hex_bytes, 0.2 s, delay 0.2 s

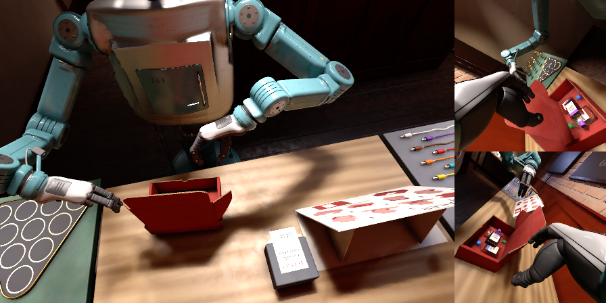R -355 570 245, 21 98 0, 97 -21 -16, 77, tips 15 1 125, 21 93 126, 4 93 125. L -78 538 355, -25 92 -31, 94 31 14, 36, tips 15 -21 125, 21 -73 126, 4 -71 126. Base. Camera 808, -5 82 57, 100 6 0

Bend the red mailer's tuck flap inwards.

7B08C19D18919C195030880080080080080080080080080073C6EE806839811570C0F8067DA7EE8008287ED8008137FA800800800
